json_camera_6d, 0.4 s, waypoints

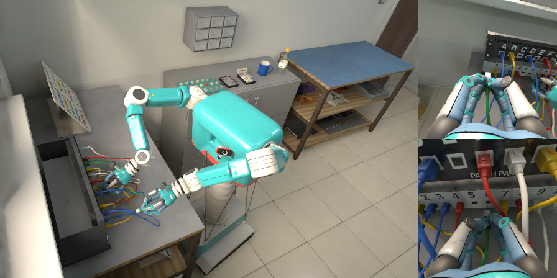R -444 217 1296, -77 63 -5, -9 -3 100, 2, tips 0 0 121, 6 0 124, 0 15 123, -15 0 123. L -243 258 1131, -87 47 -12, -43 -86 -27, 5, tips 0 3 121, 7 0 121, 0 -15 122, -15 0 122. Base. Camera 1164, 14 -74 -66
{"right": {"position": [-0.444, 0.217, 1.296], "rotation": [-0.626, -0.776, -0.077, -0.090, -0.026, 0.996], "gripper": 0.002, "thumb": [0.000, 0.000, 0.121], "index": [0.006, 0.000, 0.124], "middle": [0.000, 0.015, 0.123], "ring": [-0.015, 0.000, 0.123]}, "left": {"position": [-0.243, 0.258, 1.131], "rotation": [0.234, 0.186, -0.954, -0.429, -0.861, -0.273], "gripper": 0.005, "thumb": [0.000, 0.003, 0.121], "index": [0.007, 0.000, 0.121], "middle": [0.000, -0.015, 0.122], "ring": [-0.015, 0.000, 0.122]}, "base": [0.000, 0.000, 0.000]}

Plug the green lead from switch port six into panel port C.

{"right": {"position": [-0.448, 0.220, 1.298], "rotation": [-0.627, -0.775, -0.077, -0.090, -0.025, 0.996], "gripper": 0.000, "thumb": [0.000, 0.022, 0.102], "index": [-0.033, 0.000, 0.086], "middle": [0.000, -0.021, 0.093], "ring": [0.021, 0.000, 0.093]}, "left": {"position": [-0.244, 0.259, 1.131], "rotation": [0.237, 0.201, -0.951, -0.422, -0.860, -0.287], "gripper": 0.000, "thumb": [0.000, -0.011, 0.110], "index": [-0.017, 0.000, 0.103], "middle": [0.000, 0.011, 0.105], "ring": [0.010, 0.000, 0.106]}, "base": [0.000, 0.000, 0.001]}
